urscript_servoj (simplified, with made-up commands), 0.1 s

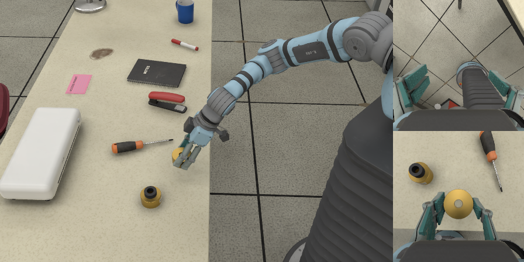R joints -9 56 101 32 -71 57, 355 -513 76, 33 -32 -89, -69 -73 0, 59. L joints 69 0 46 0 -114 0, 552 212 239, 0 0 -100, 0 -100 0, 120. Torso joints 360. Camera 894 120 951, -50 -53 -68, -73 68 0
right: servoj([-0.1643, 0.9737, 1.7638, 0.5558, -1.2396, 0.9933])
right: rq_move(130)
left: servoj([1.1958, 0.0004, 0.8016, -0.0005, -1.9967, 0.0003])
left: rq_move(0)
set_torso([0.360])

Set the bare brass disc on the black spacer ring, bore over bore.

right: servoj([0.0566, 0.8555, 1.6671, 0.5295, -1.3243, 0.7646])
right: rq_move(163)
left: servoj([1.1935, 0.0025, 0.8061, 0.0020, -1.9992, -0.0006])
